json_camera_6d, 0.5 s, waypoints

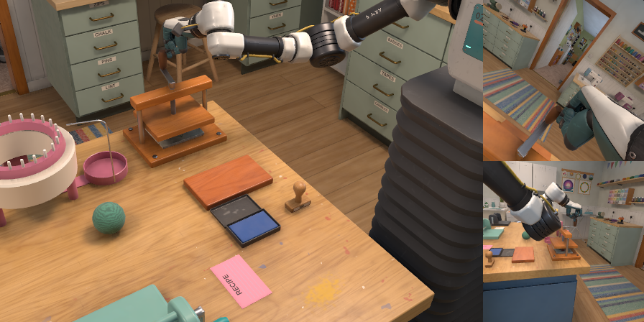R -194 -289 1513, -32 63 71, -63 -70 33, 0, tips 21 44 81, 19 40 121, 6 43 74, -10 40 67, -22 39 60. Camera 946, 2 -79 -62
{"arm": {"position": [-0.194, -0.289, 1.513], "rotation": [-0.709, 0.343, -0.616, -0.630, -0.701, 0.335], "gripper": 0.000, "thumb": [0.021, 0.044, 0.081], "index": [0.019, 0.040, 0.121], "middle": [0.006, 0.043, 0.074], "ring": [-0.010, 0.040, 0.067], "little": [-0.022, 0.039, 0.060]}}

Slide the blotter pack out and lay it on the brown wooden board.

{"arm": {"position": [-0.173, -0.314, 1.481], "rotation": [-0.711, 0.342, -0.615, -0.628, -0.701, 0.337], "gripper": 0.000, "thumb": [0.021, 0.044, 0.081], "index": [0.017, 0.047, 0.125], "middle": [0.006, 0.043, 0.074], "ring": [-0.010, 0.040, 0.067], "little": [-0.022, 0.039, 0.060]}}
